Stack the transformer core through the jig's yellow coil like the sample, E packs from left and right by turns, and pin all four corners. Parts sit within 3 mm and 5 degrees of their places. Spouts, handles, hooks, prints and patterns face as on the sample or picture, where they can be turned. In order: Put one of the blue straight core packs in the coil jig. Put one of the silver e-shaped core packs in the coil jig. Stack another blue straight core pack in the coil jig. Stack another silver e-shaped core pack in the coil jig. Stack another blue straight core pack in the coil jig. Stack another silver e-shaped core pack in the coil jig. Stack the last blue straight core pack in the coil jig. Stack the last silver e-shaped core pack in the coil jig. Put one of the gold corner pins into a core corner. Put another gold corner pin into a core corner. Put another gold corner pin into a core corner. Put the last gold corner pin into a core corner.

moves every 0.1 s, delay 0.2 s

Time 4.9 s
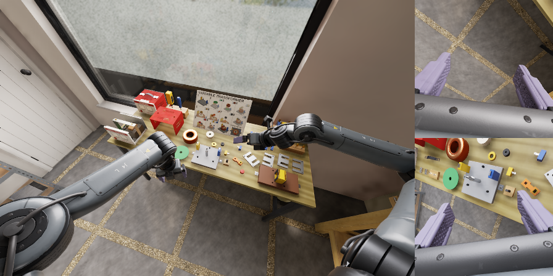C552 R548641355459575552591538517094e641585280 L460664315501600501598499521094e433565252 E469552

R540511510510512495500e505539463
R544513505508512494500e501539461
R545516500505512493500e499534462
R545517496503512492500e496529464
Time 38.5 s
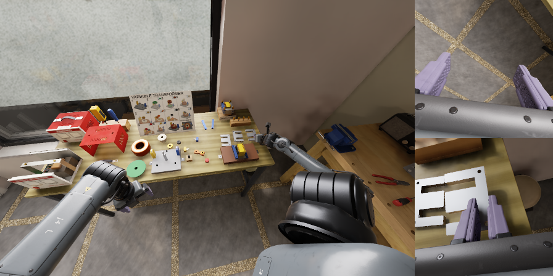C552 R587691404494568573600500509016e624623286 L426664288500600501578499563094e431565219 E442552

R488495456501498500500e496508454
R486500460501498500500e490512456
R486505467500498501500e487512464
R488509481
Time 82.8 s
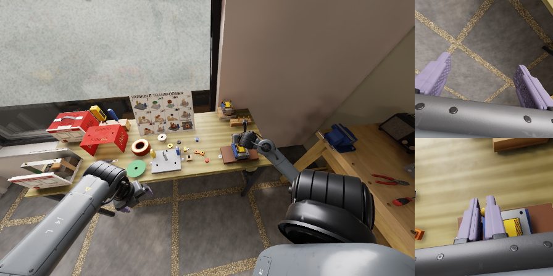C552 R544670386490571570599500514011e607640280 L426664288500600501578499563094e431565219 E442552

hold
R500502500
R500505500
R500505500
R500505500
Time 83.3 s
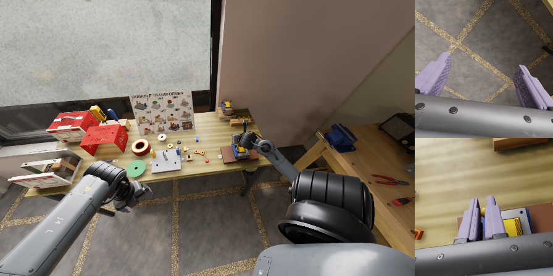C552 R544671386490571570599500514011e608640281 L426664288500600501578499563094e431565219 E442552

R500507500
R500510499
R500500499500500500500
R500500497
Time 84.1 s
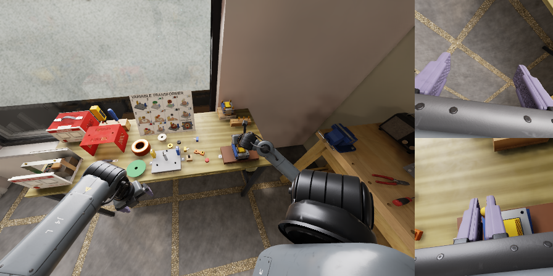C552 R544671386490570571599500514011e609639281 L426664288500600501578499563094e431565219 E442552

R501491500499499500500
R504483500
R516485498
R529490496499500500500e493507484
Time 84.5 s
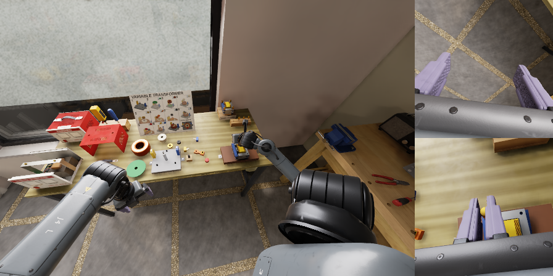C552 R544667386490571570599500515012e606641280 L426664288500600501578499563094e431565219 E442552

R537495495e499503482
R537498495e507497483
R536502496e512493483
R532506496e511493482
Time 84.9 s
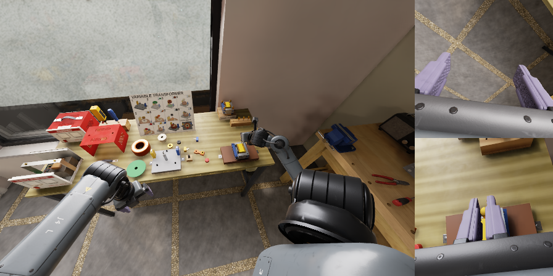C552 R559665384489571569599500515012e606642273 L426664288500600501578499563094e431565219 E442552

R519513497e505497484
R506520498
R499522498
R498520498
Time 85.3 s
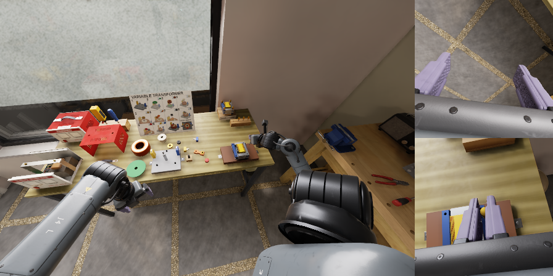C552 R568669383489571569599500515012e609640267 L427664288500600501578499563094e431565219 E442552

R497513499
R495505499
R495501500
R496500500
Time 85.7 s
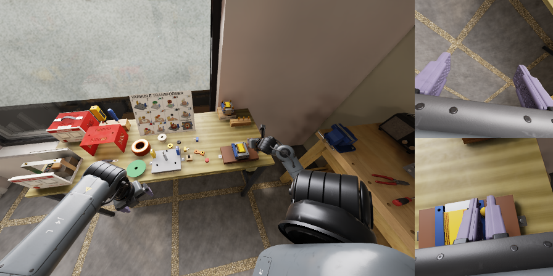C552 R566676382489571569599500515012e608641263 L426664288500600501578499563094e431565219 E442552

R496500499
R495500499
R496500499
R498500500
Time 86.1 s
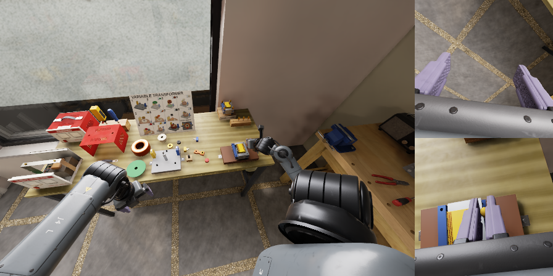C552 R565677382490571569599500515012e608641264 L426664288500600501578499563094e431565219 E442552

hold
hold
R503494500
R507487500e501500500
R506479500e501500504
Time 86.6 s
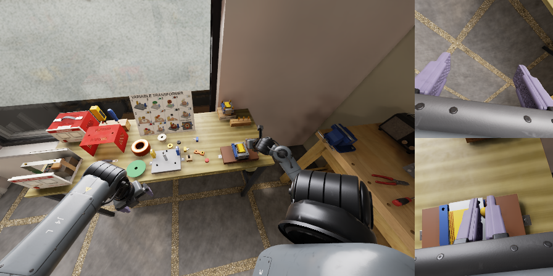C552 R565676382490571569599500515012e608641264 L426664288500600501578499563094e431565219 E442552

R500474499e501500510
R488477497
R475485495
R466493493
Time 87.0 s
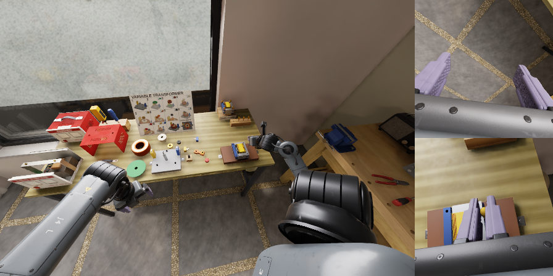C552 R565667382489571570599500515012e607641267 L427664288500600501578499563094e431565219 E442552

R461498492
R460499492
R461501492e501499511
R469507494e515490515
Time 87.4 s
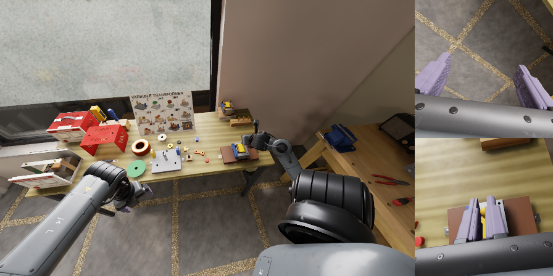C552 R552664379490571569599500515012e605643270 L426664288500600501578499563094e431565219 E442552

R481515496e525482517
R493520498e524480514
R499520499e519483510
R502519499e514487507
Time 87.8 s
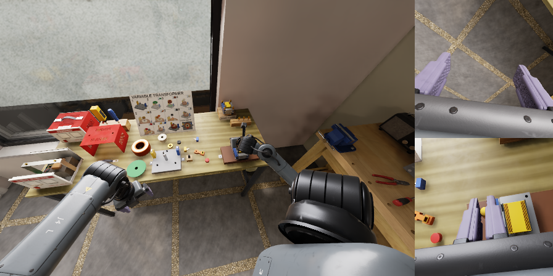C552 R538668376490571569599500515012e612637279 L426664288500600501578499563094e431565219 E442552

R504516500e509492504
R504509501e505496500
R504503501e502499497
R505500501e501500496
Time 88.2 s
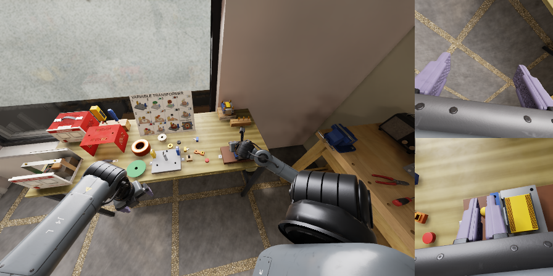C552 R540676376490571569599500515012e616633281 L427664288500600501578499563094e431565219 E442552

R505500501e502500496
R505500501e501500497
R504500500e501500497
hold
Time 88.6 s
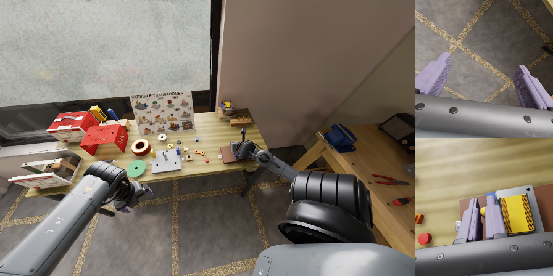C552 R541676376489571569599500515012e616633279 L426664288500600501578499563094e431565219 E442552

R502500500
hold
hold
R497495501
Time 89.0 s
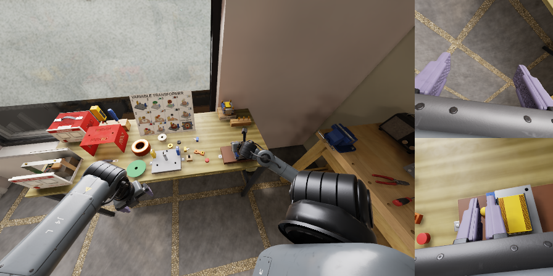C552 R542676376489571569599501515012e617633279 L426664288500600501578499563094e431565219 E442552

R494489502
R494483503
R497480505
R502484512502500500500
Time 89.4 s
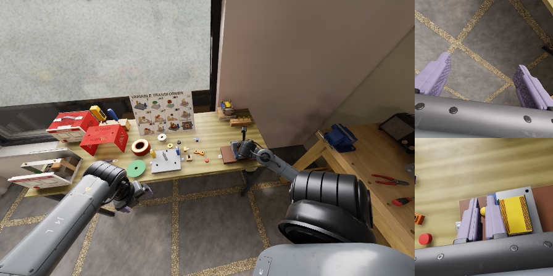C552 R541673377490571569599500515012e614635279 L426664288500600501578499563094e431565219 E442552

R505490520503500500500e494504505
R507497520503500500500e498501506
R506503516503500501500e504496506
R505507508e507494504
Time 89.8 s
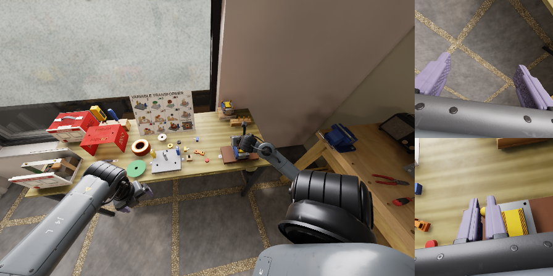C552 R542667383490569571599500515012e611638281 L427664288500600501578499563094e431565219 E442552

R503508502
hold
hold
R500500500
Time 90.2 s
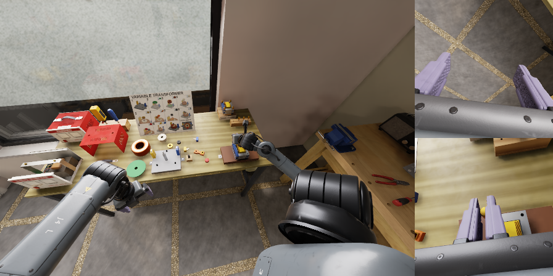C552 R544670386489568573599500515012e613636282 L426664288500600501578499563094e431565219 E442552

hold
R500501500
R500503500
R500504500
R500505500
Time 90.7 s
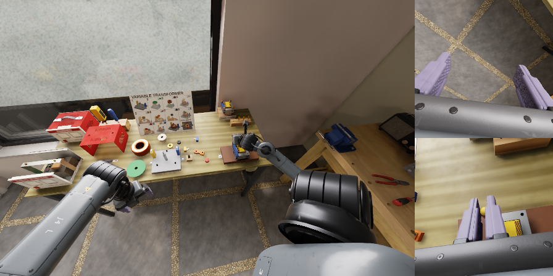C552 R544670386489568573599500515012e613635282 L426664288500600501578499563094e431565219 E442552

R500505500
R500505500
R500506500
R500506500
